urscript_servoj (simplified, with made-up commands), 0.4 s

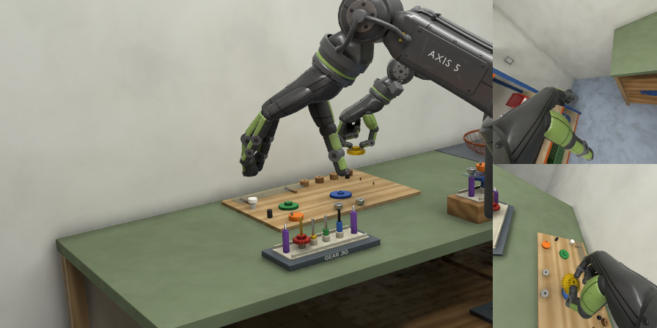R joints 94 92 -97 103 92 -48 -6, 446 -456 1000, 5 0 -100, 96 27 5, 7, tips 17 30 107, 18 61 108, 6 44 67, -10 42 59, -21 41 54. L joints 61 112 -28 110 108 -81 9, 311 474 1225, 0 0 -100, -100 0 0, 96, tips 15 12 123, 21 -106 124, 4 -106 125, -13 -107 122, -28 -104 102. Torso joints 449. Base. Camera 6 1472 1517, 34 -90 -26, -94 -34 -6
right: servoj([1.6336, 1.6043, -1.6859, 1.8021, 1.6096, -0.8299, -0.0961])
right: rq_move(235)
right: set_thumb([0.017, 0.030, 0.107])
right: set_index([0.018, 0.061, 0.108])
right: set_middle([0.006, 0.044, 0.067])
right: set_ring([-0.010, 0.042, 0.059])
right: set_little([-0.021, 0.041, 0.054])
left: servoj([1.0688, 1.9508, -0.4872, 1.9251, 1.8848, -1.4216, 0.1627])
left: rq_move(0)
left: set_thumb([0.015, 0.012, 0.123])
left: set_index([0.021, -0.106, 0.124])
left: set_middle([0.004, -0.106, 0.125])
left: set_ring([-0.013, -0.107, 0.122])
left: set_little([-0.028, -0.104, 0.102])
set_torso([0.449])
set_base([0.000, 0.000, 0.0000])

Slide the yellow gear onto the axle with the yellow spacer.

right: servoj([1.6674, 1.4190, -1.6770, 1.9676, 1.2788, -0.9239, 0.4818])
right: rq_move(255)
right: set_thumb([0.017, 0.032, 0.105])
right: set_index([0.019, 0.056, 0.106])
right: set_middle([0.006, 0.044, 0.066])
left: servoj([1.0662, 1.9507, -0.4836, 1.9231, 1.8860, -1.4226, 0.1622])
set_base([0.000, 0.000, -0.0003])
